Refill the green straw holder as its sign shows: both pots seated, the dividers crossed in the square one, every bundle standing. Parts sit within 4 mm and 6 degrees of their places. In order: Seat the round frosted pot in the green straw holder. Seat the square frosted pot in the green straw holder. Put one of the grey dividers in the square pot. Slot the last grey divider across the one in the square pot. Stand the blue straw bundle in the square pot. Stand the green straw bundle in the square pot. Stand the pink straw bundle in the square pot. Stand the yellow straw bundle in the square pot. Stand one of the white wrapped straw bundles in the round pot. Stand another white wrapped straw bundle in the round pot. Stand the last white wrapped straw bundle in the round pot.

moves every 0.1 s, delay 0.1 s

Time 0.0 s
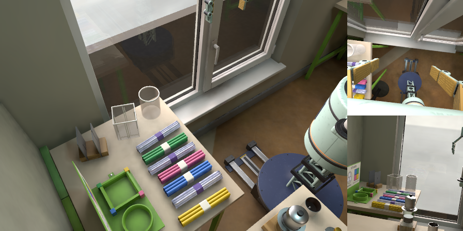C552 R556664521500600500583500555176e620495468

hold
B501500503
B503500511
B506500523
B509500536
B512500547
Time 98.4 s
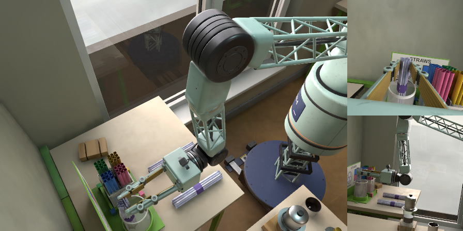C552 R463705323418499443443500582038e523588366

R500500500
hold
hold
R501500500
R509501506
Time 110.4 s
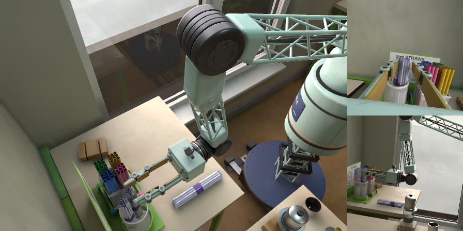C552 R468705333418499443443500582053e520589373

R523501516503500496500
R519502513506500492500
R516501510509500488500
R515503508511500485500
R514506506513500483500
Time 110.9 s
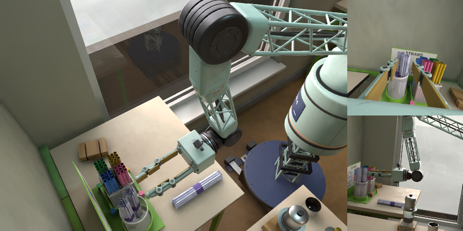C552 R477706339418512444444499583053e521581376

R515509505513500483500
R516512504513500483500
R516514503514500482500
R516514502514499482500
R516514501514499482500
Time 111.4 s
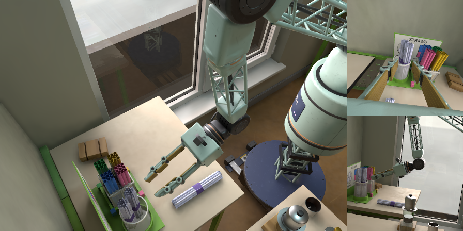C552 R485711342426544450443497582053e533557377

R515515501514500482500
R516515501514500482500
R515516501514500482500
R515517501513500481500
R515516501513501481500
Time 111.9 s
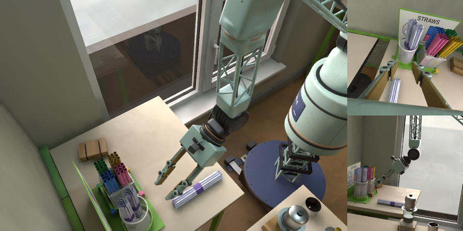C552 R493720343443573462441496581053e545540376

R514517502513501482500
R513518500513501482500
R512519500512501482500
R510519501512502482500
R509520502511502482500
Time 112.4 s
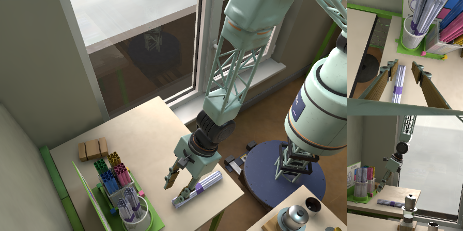C552 R500729343468593480442497581053e551536373

R508520500510502482500
R505518501509502484500
R503515501508502487500
R502512501505502491500
R501506501503501495500
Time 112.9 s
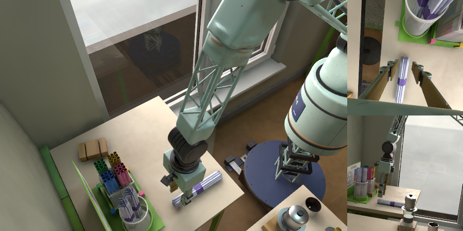C552 R503738343495600497444500583053e546544368

hold
R500500499
hold
hold
hold
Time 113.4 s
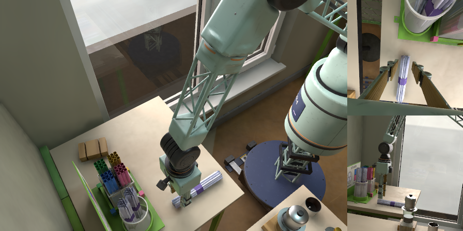C552 R503740343500600500445500583053e545547367

R500507500500500500495
R500514500
R500519500
R500518500
R500517500
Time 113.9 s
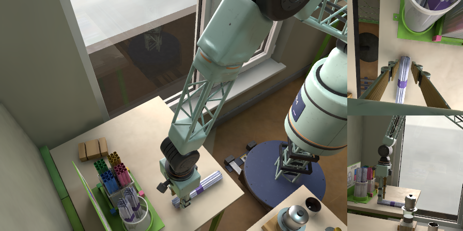C552 R503746343500600500445500583048e542552366

R500516500
R500510500
hold
hold
R500500501500500500485
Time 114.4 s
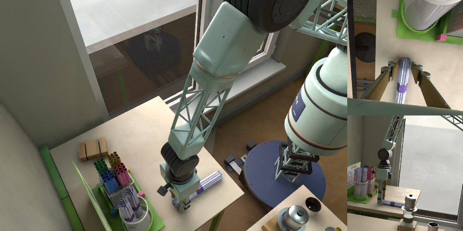C552 R503750343500600500445500583048e540556365

hold
R500500500
hold
hold
hold
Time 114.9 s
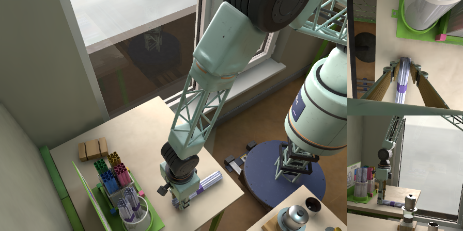C552 R503750343500600500445500583038e540556365

R500486500500500500493
R500471500499500501504
R501461500497503503500
R500463500494507506500
R500465500492510509500
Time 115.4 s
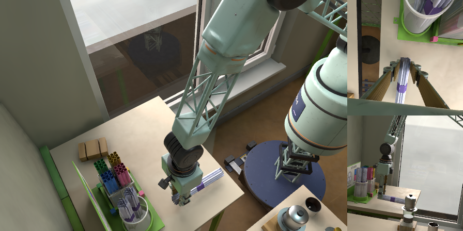C552 R503739343496600497447500585037e545547368

R499464499491512511500
R499464497492512513500
R497464496493512514500
R497463496494511516500
R496464499496510516500
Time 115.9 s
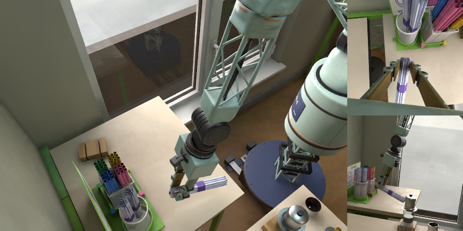C552 R503720342472595486465504594037e557529373

R496463496497510517500
R495463494498510518500
R493464492499509519500
R492465490501508520500
R491466487502508520500
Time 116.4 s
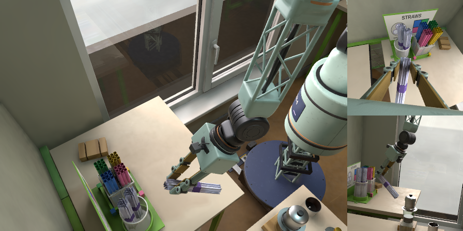C552 R500701339443581487480501598037e572519370

R490467486502509521500
R488470484502509521500
R487471482502508521500
R487473481503509520500
R486475480503509520500
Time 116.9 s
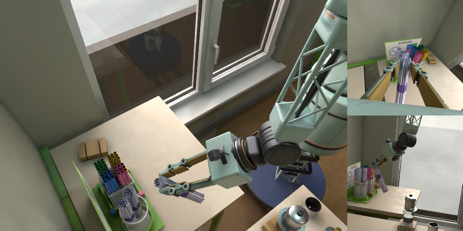C552 R494684331419558499495495600037e583520356

R486478480503510521500
R485478480503510521500
R484479481502511520500
R482482484502512519500
R481484487501512519500
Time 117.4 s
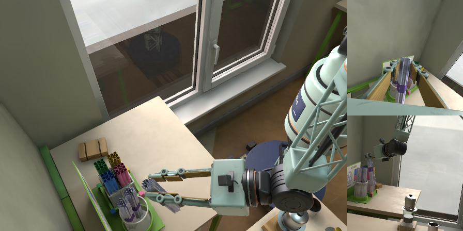C552 R486671322406530517515492599037e587532337

R480487489501512518500
R479491494501513517500
R479496498501513515500
R483500501500510512500
R488503502500506508500
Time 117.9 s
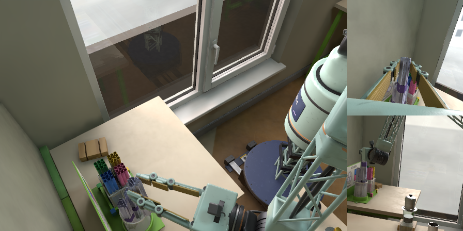C552 R477666319408505539539498592037e582551324

R494503502501503504500
hold
R500501500
hold
hold
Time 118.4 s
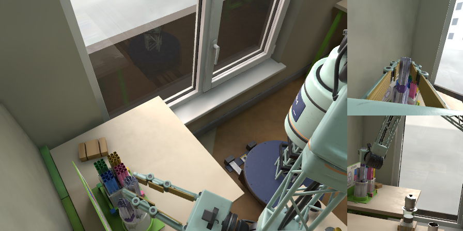C552 R474666320410500543543500590037e578558321

hold
R499508500
R499516500
R499522500
R500523500
R500529500
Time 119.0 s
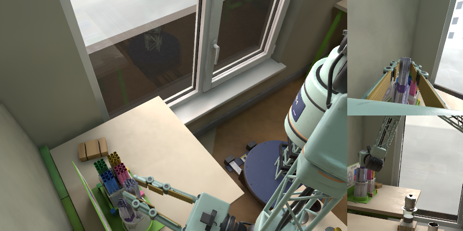C552 R474672320410500544544500590037e577563319

R500535500
R500541500500499500500
R500542500
R500541500
R500538500
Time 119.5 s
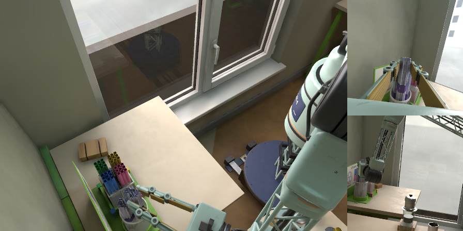C552 R474692320410499543543500590037e571583312

R500530500
R500521500
R500514500
R501511500
hold
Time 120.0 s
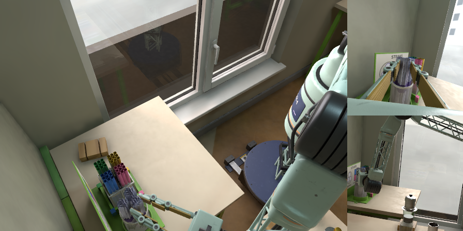C552 R474704320410499543543500590037e570591310

hold
hold
R500500500500500500500
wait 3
R500500500500500500515
hold
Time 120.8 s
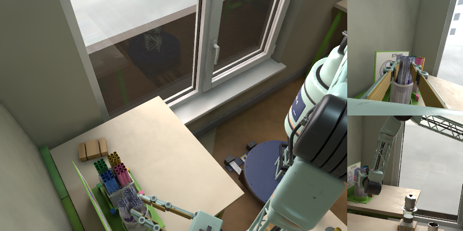C552 R474705320410499543543500590037e570593310

hold
hold
R501500500
R510501496499500499500
R521500490499500499510
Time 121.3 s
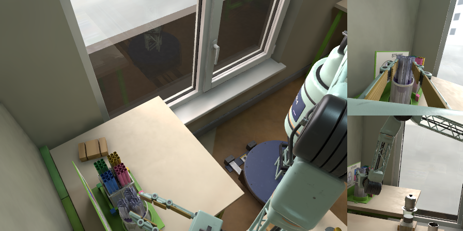C552 R474705320410499543543500590053e570593310

R533492484
R539484481500501500514
R542477480
R541475480500501500508
R533478484
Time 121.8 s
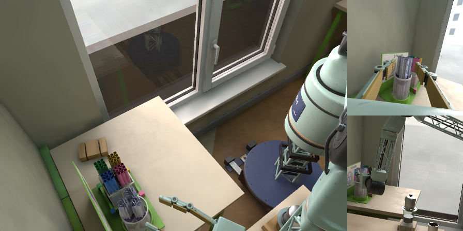C552 R490700312409500542542500591075e583586303

R524484489
R512492494
R505497497
hold
hold
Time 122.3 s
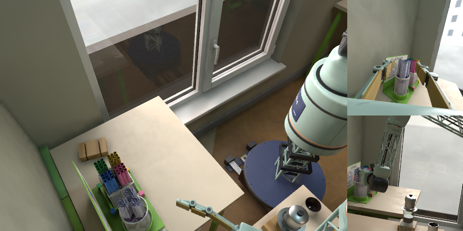C552 R501693307409500542542500591080e593579301

hold
hold
hold
hold
hold
